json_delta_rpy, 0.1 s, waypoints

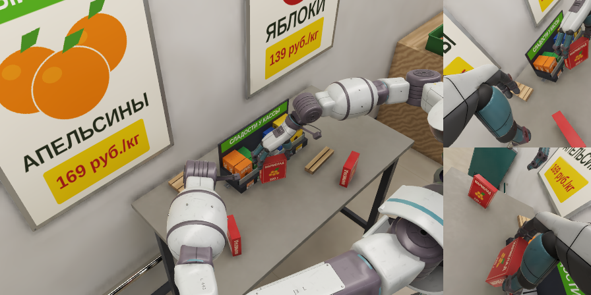R 637 -10 157, 9 -5 -99, 43 90 0, 93, tips 22 2 153, 34 116 155, 9 116 155. L 621 326 261, 0 -1 -100, -88 48 0, 82, tips 22 -6 153, 34 -109 155, 9 -110 154. Base. Camera -105 829 1338, 55 -44 -70, -66 -75 -5

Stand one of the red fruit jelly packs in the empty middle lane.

{"right": {"position": {"x": 30.4, "y": -39.6, "z": 15.8}, "rotation": {"roll": 0.8, "pitch": 0.6, "yaw": 14.4}, "grip": 0.66, "thumb": {"thumb_x": 0.3, "thumb_y": 14.3, "thumb_z": 0.7}, "index": {"index_x": -0.5, "index_y": -7.3, "index_z": 0.8}, "middle": {"middle_x": -0.2, "middle_y": -7.5, "middle_z": -0.1}}, "left": {"position": {"x": 0.4, "y": 0.7, "z": -0.9}, "thumb": {"thumb_x": 0.1, "thumb_y": -0.4, "thumb_z": 0.4}, "index": {"index_x": 0.0, "index_y": -0.2, "index_z": 0.0}, "middle": {"middle_x": -0.1, "middle_y": -0.2, "middle_z": 0.4}}, "base": {"forward": 0.2, "left": 0.4, "turn_left": 0.0}}
